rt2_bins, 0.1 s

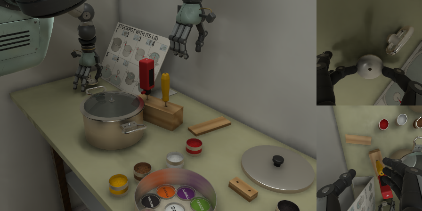R 603 -105 288, 0 0 -100, -99 15 0, 58, tips 0 -39 145, 23 37 146, 0 37 146, -23 37 146. L 577 419 31, 0 2 -100, 98 21 1, 48, tips 0 35 131, 23 -84 142, 0 -31 131, -23 -84 142. Base. Camera -158 -659 588, 65 59 -47, 67 -74 0

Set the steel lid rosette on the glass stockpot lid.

0 128 128 128 128 128 128 138 128 128 128 128 128 128 128 128 128 128 128 128 127 126 139 128 128 119 188 128 128 128 128 128 128 128 128 128 128 128 128 128 128 128
